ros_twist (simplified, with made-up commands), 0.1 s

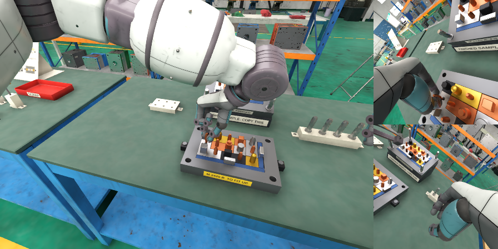R 623 -301 172, 0 0 -100, 98 18 0, 23, tips 21 37 153, 33 79 155, 9 80 155. L 665 80 77, -16 11 -98, -57 -82 0, 0, tips 21 -42 153, 24 -69 155, 9 -56 79. Base. Camera 260 24 425, 76 23 -61, 29 -96 0

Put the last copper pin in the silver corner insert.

right_twist: {linear: {x: 0.000, y: 0.000, z: 0.000}, angular: {x: 0.00, y: 0.00, z: 0.00}}
right_gripper: {position: 0.023}
right_thumb: {thumb_x: 0.000, thumb_y: 0.000, thumb_z: 0.000}
right_index: {index_x: 0.000, index_y: 0.000, index_z: 0.000}
right_middle: {middle_x: 0.000, middle_y: 0.000, middle_z: 0.000}
left_twist: {linear: {x: 0.003, y: 0.004, z: -0.012}, angular: {x: 0.00, y: 0.00, z: 0.00}}
left_gripper: {position: 0.000}
left_thumb: {thumb_x: 0.000, thumb_y: 0.000, thumb_z: 0.000}
left_index: {index_x: 0.000, index_y: 0.000, index_z: 0.000}
left_middle: {middle_x: 0.000, middle_y: 0.000, middle_z: 0.000}
cmd_vel: {linear: {x: 0.000, y: 0.000}, angular: {z: 0.00}}
